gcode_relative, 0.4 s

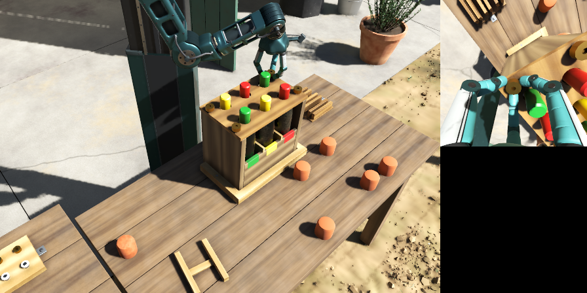R -51 388 291, 0 0 -100, 97 -25 0, 26, tips 0 -22 151, 18 11 152, -19 11 152. Base. Camera 1038 324 1037, -69 -7 -72, -10 100 0

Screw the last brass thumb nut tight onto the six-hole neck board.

G91 G1 X0.3 Y0.6 Z-0.2 A0.1 B0.1 C-3.8 S6.9
M100 (thumb) 0.0 7.5 -1.9
M100 (index) -10.8 -6.0 -4.4
M100 (middle) 11.4 -6.2 -4.6
